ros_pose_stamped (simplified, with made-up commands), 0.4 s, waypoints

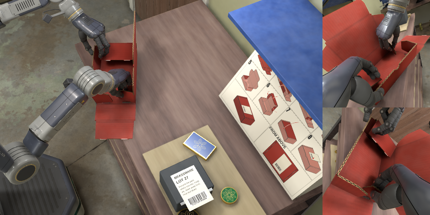R 533 -60 802, 24 -20 -95, 60 80 -1, 0, tips 17 43 122, 22 55 124, 5 53 123, -10 43 56, -22 42 51. L 514 127 826, -1 -31 -95, -60 76 -25, 28, tips 17 -30 123, 23 -71 124, 7 -75 124, -10 -40 61, -21 -40 55. Base. Camera 320 -788 1878, 24 48 -84, 90 -44 0
right_pose: {position: {x: 0.5326, y: -0.0601, z: 0.8016}, orientation: {x: 0.314, y: 0.937, z: -0.056, w: 0.146}}
right_gripper: {position: 0.0000}
right_thumb: {thumb_x: 0.0166, thumb_y: 0.0425, thumb_z: 0.1219}
right_index: {index_x: 0.0217, index_y: 0.0553, index_z: 0.1244}
right_middle: {middle_x: 0.0048, middle_y: 0.0533, middle_z: 0.1226}
right_ring: {ring_x: -0.0101, ring_y: 0.0426, ring_z: 0.0562}
right_little: {little_x: -0.0219, little_y: 0.0418, little_z: 0.0510}
left_pose: {position: {x: 0.5137, y: 0.1270, z: 0.8258}, orientation: {x: 0.309, y: -0.938, z: 0.149, w: 0.055}}
left_gripper: {position: 0.0277}
left_thumb: {thumb_x: 0.0165, thumb_y: -0.0299, thumb_z: 0.1226}
left_index: {index_x: 0.0228, index_y: -0.0707, index_z: 0.1244}
left_middle: {middle_x: 0.0066, middle_y: -0.0745, middle_z: 0.1242}
left_ring: {ring_x: -0.0098, ring_y: -0.0399, ring_z: 0.0613}
left_little: {little_x: -0.0209, little_y: -0.0401, little_z: 0.0553}
base: {forward: 0.0000, left: 0.0000, turn_left: 0.000}

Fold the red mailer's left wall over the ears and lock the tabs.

right_pose: {position: {x: 0.5320, y: -0.0605, z: 0.7991}, orientation: {x: 0.313, y: 0.937, z: -0.058, w: 0.144}}
right_gripper: {position: 0.0004}
right_thumb: {thumb_x: 0.0196, thumb_y: 0.0675, thumb_z: 0.1089}
right_index: {index_x: 0.0208, index_y: 0.0416, index_z: 0.1187}
right_middle: {middle_x: 0.0052, middle_y: 0.0429, middle_z: 0.1166}
right_ring: {ring_x: -0.0103, ring_y: 0.0428, ring_z: 0.0561}
right_little: {little_x: -0.0215, little_y: 0.0419, little_z: 0.0510}
left_pose: {position: {x: 0.5144, y: 0.1268, z: 0.8232}, orientation: {x: 0.306, y: -0.939, z: 0.147, w: 0.057}}
left_gripper: {position: 0.0502}
left_thumb: {thumb_x: 0.0148, thumb_y: -0.0137, thumb_z: 0.1242}
left_index: {index_x: 0.0234, index_y: -0.0815, index_z: 0.1255}
left_middle: {middle_x: 0.0066, middle_y: -0.0817, middle_z: 0.1246}
left_ring: {ring_x: -0.0097, ring_y: -0.0417, ring_z: 0.0595}
left_little: {little_x: -0.0209, little_y: -0.0401, little_z: 0.0533}
base: {forward: 0.0001, left: 0.0000, turn_left: 0.000}
